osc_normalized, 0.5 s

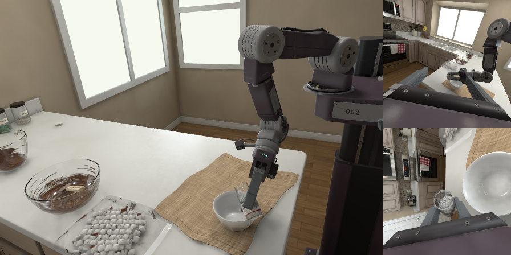R 462 -332 129, 85 -5 -53, -52 -25 -82, 42. L 389 -39 346, 41 -88 -25, -91 -42 0, 110. Camera 988 -178 613, -79 -45 -42, -46 88 -8

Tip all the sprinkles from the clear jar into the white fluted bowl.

[0.037, -0.015, -0.007, 0.460, -0.195, -0.192, 0.42, 0.000, 0.000, 0.000, 0.000, 0.000, 0.000, -1.00]
